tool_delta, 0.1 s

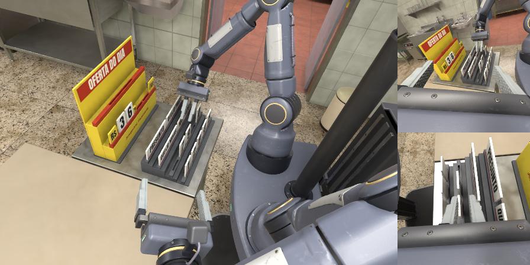R 6 677 697, -22 74 -64, -95 -1 31, 20. L -15 462 262, -12 19 97, 93 37 4, 110. Base. Camera 829, 6 73 68, 100 -8 0

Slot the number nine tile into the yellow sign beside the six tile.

R493490507500500500500 L500500500500500500500 B500500500
